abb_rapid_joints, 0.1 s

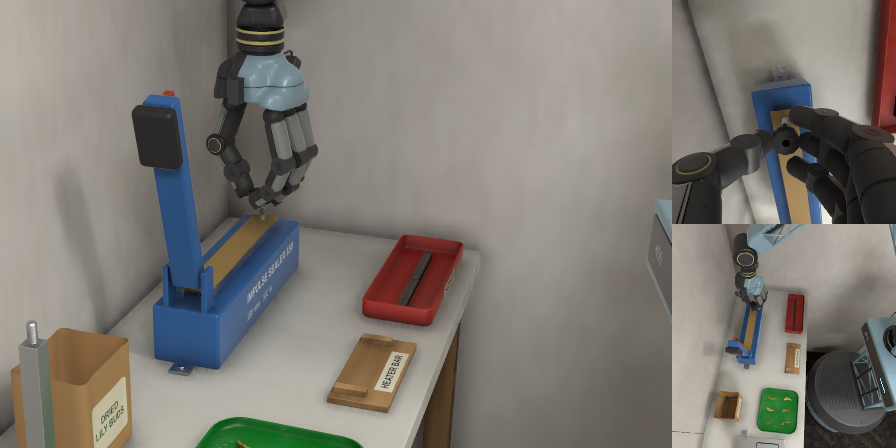R joints 58 39 43 105 -33 50 -157, 639 -282 952, 0 1 -100, -93 36 0, 24, tips 0 -23 175, 30 13 176, 0 25 179, -30 14 176. Torso joints 490. Base. Camera 430 1016 1428, 8 -92 -37, -99 -10 3
MoveAbsJ [58.0,38.8,43.1,105.1,-33.5,49.9,-157.3], vmax, fine, tool0;
g_MoveTo 24.4;
Set_thumb [0.0,-22.7,174.8];
Set_index [30.3,13.2,176.1];
Set_middle [0.0,25.0,179.1];
Set_ring [-30.3,14.4,176.1];
Set_torso [490.0];
Set_base [0.0,0.0,0.0];

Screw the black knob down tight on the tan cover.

MoveAbsJ [58.3,39.0,43.0,105.1,-33.6,49.8,-157.7], vmax, fine, tool0;
g_MoveTo 9.7;
Set_thumb [0.0,-15.5,172.7];
Set_index [30.3,13.0,176.1];
Set_middle [0.0,10.9,174.6];
Set_ring [-30.3,13.9,175.6];
Set_base [-0.2,0.0,0.0];
